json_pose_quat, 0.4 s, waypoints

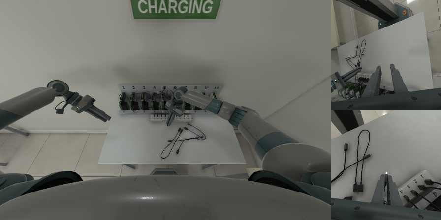R 503 -24 68, -31 27 -91, 65 76 0, 8. L 454 353 221, -15 -55 -82, 0 83 -55, 27. Base. Head 0 56. Camera 127 2 804, 56 0 -83, 0 -100 0
{"right": {"position": [0.503, -0.024, 0.068], "rotation": [0.195, -0.340, -0.917, -0.074], "gripper": 0.008}, "left": {"position": [0.454, 0.353, 0.221], "rotation": [0.072, -0.024, -0.954, 0.289], "gripper": 0.027}, "base": [0.000, 0.000, 0.000], "head": [-0.002, 0.977]}

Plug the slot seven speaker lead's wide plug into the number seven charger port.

{"right": {"position": [0.529, -0.030, 0.228], "rotation": [0.053, -0.261, -0.959, -0.101], "gripper": 0.000}}
